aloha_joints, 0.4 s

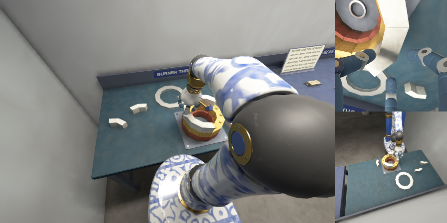R joints 16 -9 5 125 4 59 -102, 372 -43 178, 11 3 -99, 1 100 3, 51, tips 0 -33 147, 29 17 146, -29 17 147. Torso joints 485. Base. Camera 14 134 654, 61 -14 -78, -22 -98 0
[0.271, -0.162, 0.083, 2.177, 0.077, 1.029, -1.788, 0.36, 0.000, -0.033, 0.147, 0.029, 0.017, 0.146, -0.029, 0.017, 0.147, 0.485, 0.000, 0.000, 0.000]

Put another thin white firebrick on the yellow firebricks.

[0.215, -0.138, 0.165, 2.114, 0.067, 1.070, -1.656, 0.36, 0.000, -0.033, 0.147, 0.028, 0.016, 0.146, -0.029, 0.016, 0.146, 0.485, 0.000, 0.000, 0.000]
